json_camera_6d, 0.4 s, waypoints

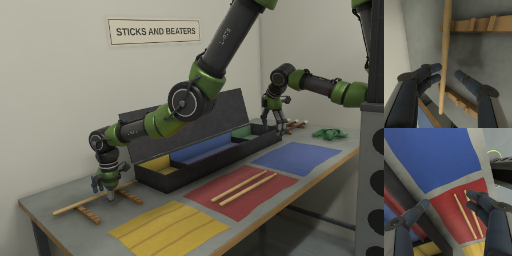R 329 8 1246, 9 97 24, 39 18 -90, 70, tips 0 -44 145, 12 43 146, -12 43 146. L -319 231 1078, -39 65 65, 57 73 -39, 24, tips 0 21 146, 12 -20 146, -12 -20 146. Base. Camera 1295, -8 -97 -24
{"right": {"position": [0.329, 0.008, 1.246], "rotation": [0.916, -0.170, 0.364, 0.392, 0.185, -0.901], "gripper": 0.070, "thumb": [0.000, -0.044, 0.145], "index": [0.012, 0.043, 0.146], "middle": [-0.012, 0.043, 0.146]}, "left": {"position": [-0.319, 0.231, 1.078], "rotation": [0.726, -0.222, 0.651, 0.569, 0.726, -0.386], "gripper": 0.024, "thumb": [0.000, 0.021, 0.146], "index": [0.012, -0.020, 0.146], "middle": [-0.012, -0.020, 0.146]}, "base": [0.000, 0.000, 0.000]}

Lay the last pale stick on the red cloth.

{"right": {"position": [0.329, 0.008, 1.246], "rotation": [0.916, -0.170, 0.364, 0.392, 0.185, -0.901], "gripper": 0.070, "thumb": [0.000, -0.044, 0.145], "index": [0.012, 0.043, 0.146], "middle": [-0.012, 0.043, 0.146]}, "left": {"position": [-0.330, 0.234, 1.090], "rotation": [0.720, -0.215, 0.659, 0.571, 0.725, -0.387], "gripper": 0.025, "thumb": [0.000, 0.022, 0.146], "index": [0.012, -0.020, 0.146], "middle": [-0.012, -0.021, 0.146]}, "base": [0.000, 0.000, 0.000]}
